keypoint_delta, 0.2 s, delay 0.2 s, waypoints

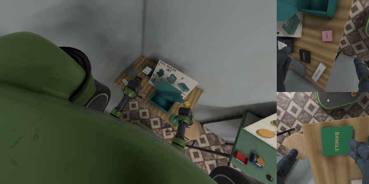R 396 903 101, 0 100 0, -76 0 65, 106, tips 0 -62 146, 12 61 147, -12 61 147. L -6 790 343, 26 88 40, -47 48 -74, 126, tips 0 75 145, 12 -74 147, -12 -74 147. Base. Camera 974, 0 91 42, 100 0 0

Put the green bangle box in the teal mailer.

R500515500495500500504501497t500500500i500500500m500500500 L500500500 B500500501
